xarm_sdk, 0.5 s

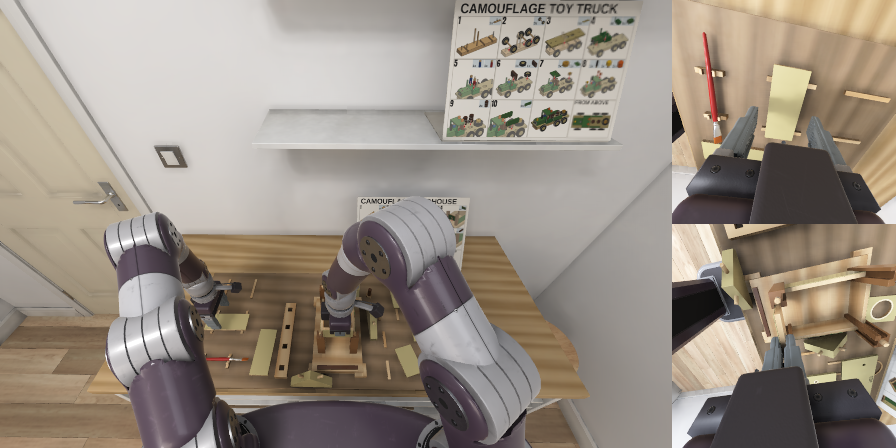R 341 -3 175, 0 -1 -100, 100 0 0, 8. L 428 382 77, 1 -2 -100, 100 0 1, 69. Base. Camera 25 3 864, 73 1 -69, 2 -100 0
right.set_servo_cartesian([341.2, -2.5, 175.5, -179.8, 0.5, 90.3])
right.set_gripper_position(68)
left.set_servo_cartesian([428.0, 381.7, 76.9, 179.4, 0.9, 90.2])
left.set_gripper_position(624)
base.move(0.0, 0.0, 0.0)

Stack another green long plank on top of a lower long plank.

right.set_servo_cartesian([341.6, -2.7, 165.2, -179.8, 0.5, 90.5])
right.set_gripper_position(0)
left.set_servo_cartesian([428.6, 391.4, 69.8, 179.5, 0.5, 90.2])
base.move(-0.1, 0.0, 0.0)
